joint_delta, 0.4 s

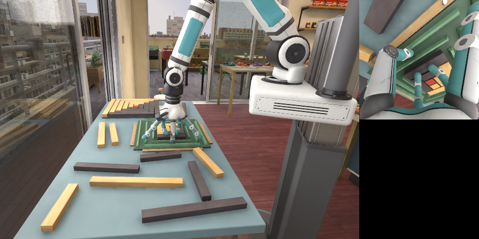R joints -20 34 125 -7 20 92, 450 128 35, 3 -4 -100, 41 -91 4, 49, tips 0 -34 146, 112 -36 130, 19 24 143, -22 25 142, -113 -37 129. Torso joints 734. Base. Camera 180 907 424, 27 -89 -36, -95 -30 3

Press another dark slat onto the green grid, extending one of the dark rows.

R509516497566492427507t500500500i501500499m503507508r504506507l501500500 T498 B500500500
